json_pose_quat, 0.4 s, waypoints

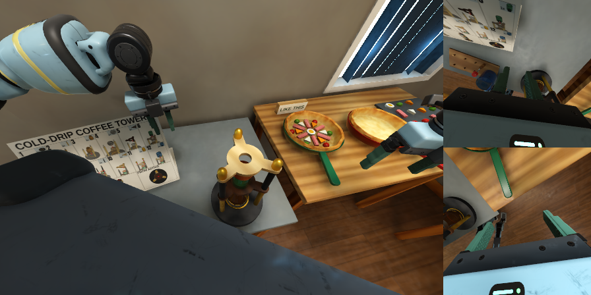R 484 -301 1042, 0 0 -100, 24 -97 0, 104. L 404 299 1042, 0 0 -100, 67 -74 0, 32. Base. Head 20 52. Camera 160 25 1357, 58 21 -78, 34 -94 0
{"right": {"position": [0.484, -0.301, 1.042], "rotation": [0.001, -0.993, -0.120, 0.001], "gripper": 0.104}, "left": {"position": [0.404, 0.299, 1.042], "rotation": [0.001, -0.934, -0.359, 0.002], "gripper": 0.032}, "base": [0.000, 0.000, 0.000], "head": [0.352, 0.901]}

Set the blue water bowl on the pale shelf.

{"right": {"position": [0.483, -0.300, 1.042], "rotation": [0.001, -0.993, -0.120, 0.000]}, "left": {"position": [0.404, 0.300, 1.042], "rotation": [0.000, -0.934, -0.359, 0.002]}, "base": [-0.040, 0.056, -0.055]}
